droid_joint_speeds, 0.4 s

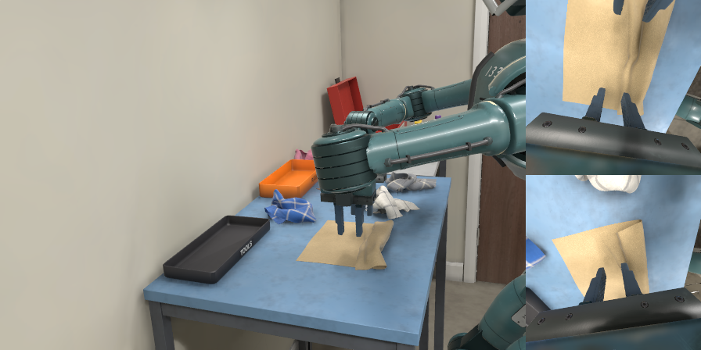R joints 73 32 -85 110 77 -85 -13, 395 -68 61, -1 11 -99, -100 0 1, 28. L joints 81 31 -95 110 81 -78 -10, 394 58 62, 0 -10 -99, -100 1 0, 30. Torso joints 372. Base. Camera 142 1076 499, 39 -88 -28, -92 -39 -7

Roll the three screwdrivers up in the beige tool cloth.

[0.11, -0.27, -0.02, -0.77, 0.03, -0.12, -0.48, 0.79, 0.08, -0.26, -0.05, -0.75, 0.12, -0.12, -0.48, 0.79, 0.000, 0.000, 0.000, 0.000]
